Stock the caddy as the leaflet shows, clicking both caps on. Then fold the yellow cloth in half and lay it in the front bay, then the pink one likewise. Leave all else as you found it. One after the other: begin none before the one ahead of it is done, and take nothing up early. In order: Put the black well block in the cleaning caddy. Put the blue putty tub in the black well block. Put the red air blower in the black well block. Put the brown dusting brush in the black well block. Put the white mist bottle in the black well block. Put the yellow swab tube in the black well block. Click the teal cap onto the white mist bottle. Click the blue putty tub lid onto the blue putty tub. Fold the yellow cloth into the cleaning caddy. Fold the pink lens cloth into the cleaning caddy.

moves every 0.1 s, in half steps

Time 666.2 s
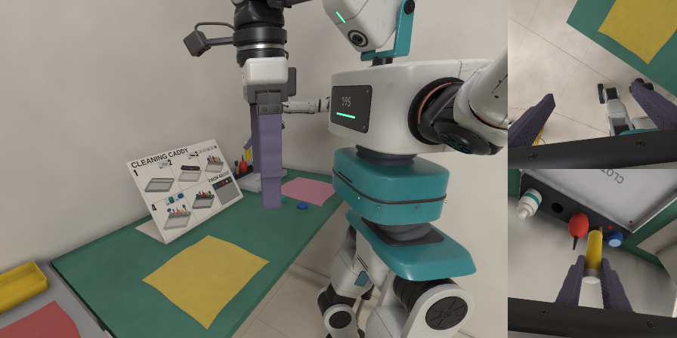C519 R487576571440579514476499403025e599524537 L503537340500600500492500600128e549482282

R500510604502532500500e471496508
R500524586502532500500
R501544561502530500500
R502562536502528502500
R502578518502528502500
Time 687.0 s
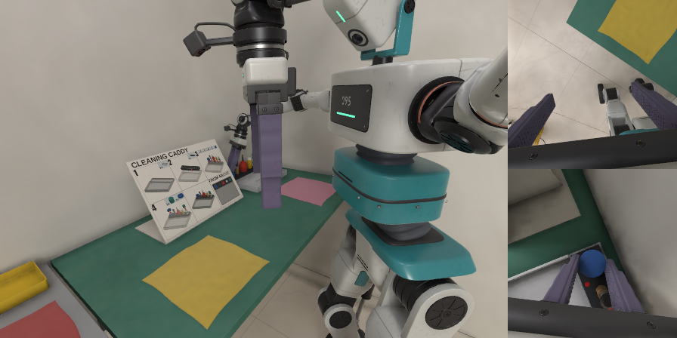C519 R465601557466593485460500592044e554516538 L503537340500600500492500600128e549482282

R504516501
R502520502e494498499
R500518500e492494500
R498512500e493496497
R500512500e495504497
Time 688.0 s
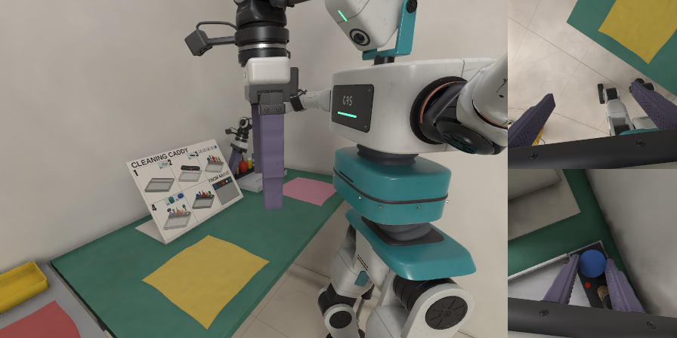C519 R465605557465592485460500592044e552516538 L503537340500600501492499600128e549482282

hold
R502516500
R502508500
R502498500
R500492500
R500490500
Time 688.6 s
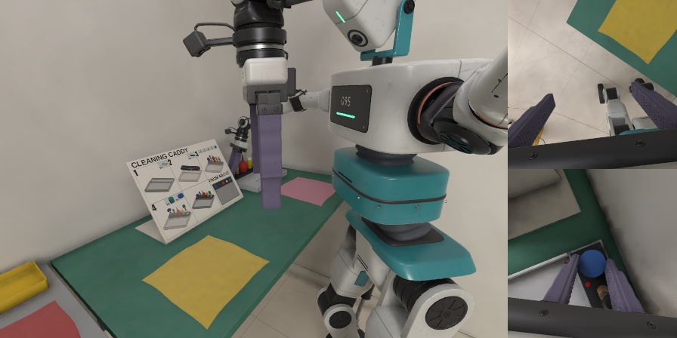C519 R465605557466593485460500592044e553516538 L503537340500600500492500600128e549482282

hold
hold
hold
R500504500
R500508500
hold
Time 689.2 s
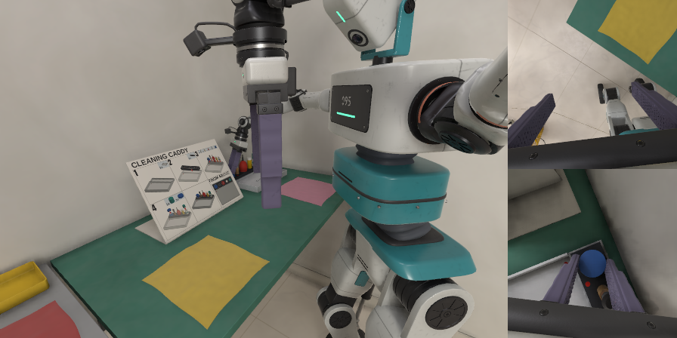C519 R465605557466593485460500592044e553516538 L503537340500600500492500600128e549482282

R500504500500500500511
hold
hold
hold
hold
hold
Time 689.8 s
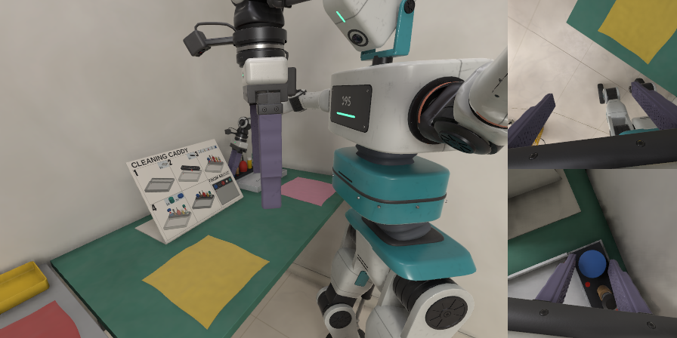C519 R465605557466593485460500592055e553516538 L503537340500600500492500600128e549482282

R500452500 L474534514500488498500
R500406500 L449568530501476496460
R500390500 L440582534501474494460
R502394498500498500500 L440582536501474496460
R507410486500492498500 L440582536501472496460e443518539
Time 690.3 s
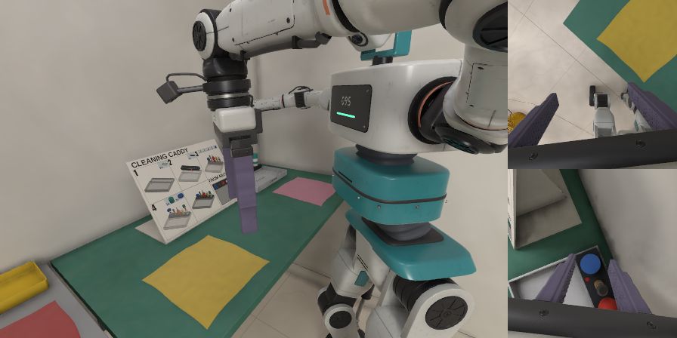C519 R466584557466593485459500591055e558513540 L491553347504600501474500597105e536485289

R512434471502484498500 L438582536503472497460e444522543
R518464453501474496500 L438582536503472497460e448528542
R526486441501468496491 L438582534502472498500
R531498434503464495500 L438580534502472498500
R530500432503462495500 L438580536503472497500
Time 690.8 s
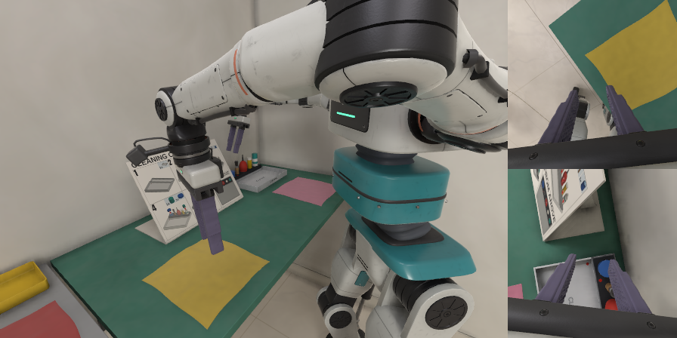C519 R471574544473594480439499579055e563513540 L474575357509600504450501586047e521494302

R530500432503462495500 L439580538503472497500
R532502432503462495500 L438582536504472499500
R530502432503462495500 L438582536504474499500
R531500434503462495500 L438582536504472499500
R531500434503462495500 L437580538504472499500
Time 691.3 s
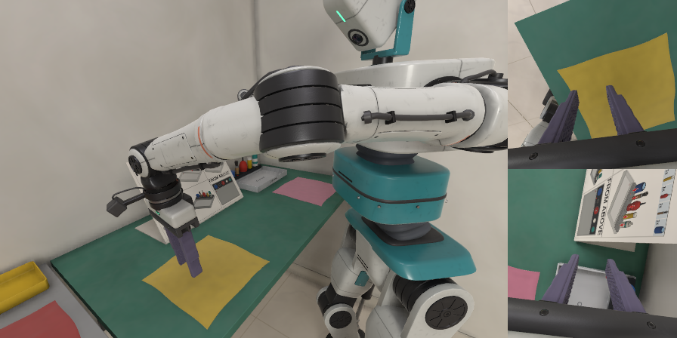C519 R479574525485596476415499552046e565514541 L458597367511599510429501571047e510510319

R531502434503462497500 L440578536504474499500
R531500434503462497500 L457574526504482499500
R529500434503462497500 L473564516502488502500
R528500432505462497500 L485538507
R531500434506462499500
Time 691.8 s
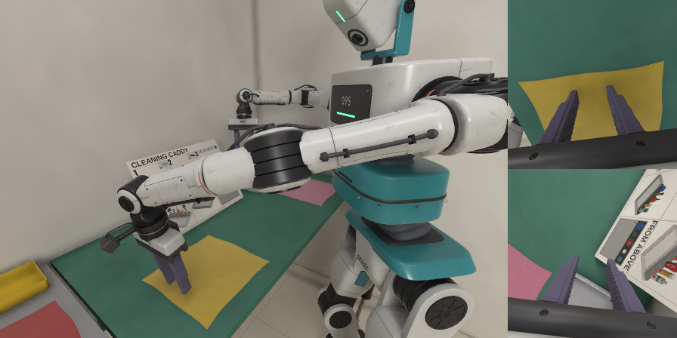C519 R487574507496597478402500518046e563513540 L448614373511598514419500559047e507525336

R531500436504462499500
R529500436504462499500
R527500435504462499500
R527500437504464499500
R525502437504464501500e470484492 Le498500500
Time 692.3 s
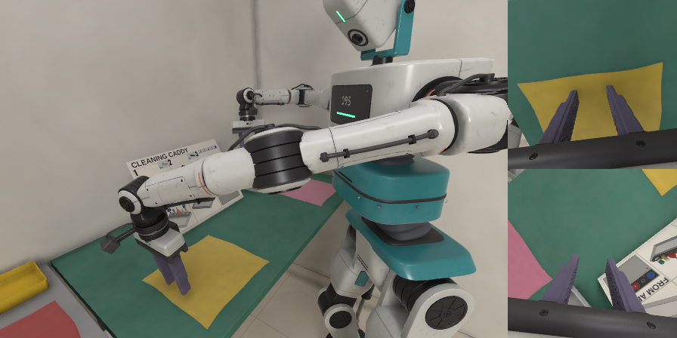C519 R495574489503598483402500482046e558512539 L448614373510599514419500559047e507525336

R521502436504462501500
R517498437505462503500
R517500437504462501500
R511500438504462501500
R507500437505462503500
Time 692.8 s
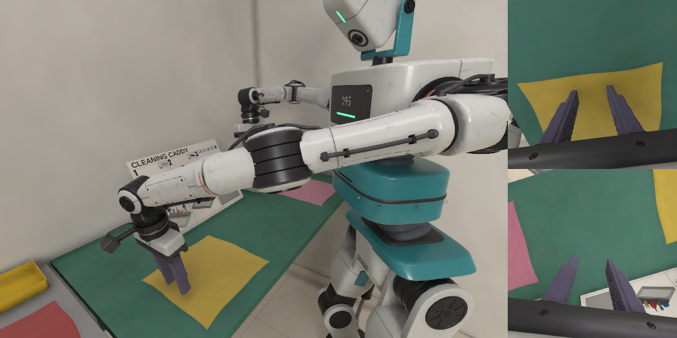C519 R500574472506599490414500448046e545507535 L448614373510599514419500559047e507525335

R504500436503464503500
R503500438503464503500
R497500439503462503500
R491500439503462505500
R486500437503464505500e443480453
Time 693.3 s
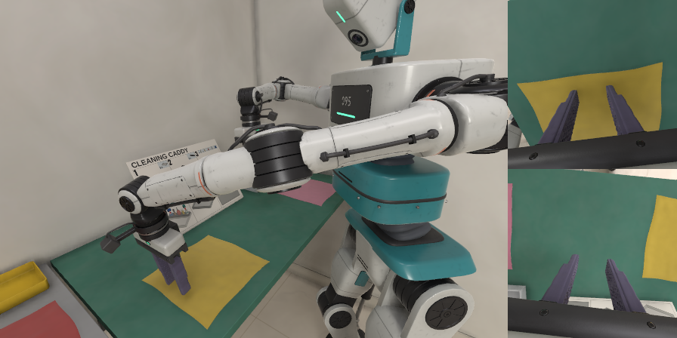C519 R499575455505600496438500422046e529503525 L448614373510599514419500559047e507525336

R484500438501464504500e446480448
R478500439501462504500
R475500440501462506500
R468500439501462506500
R462500441501462506500
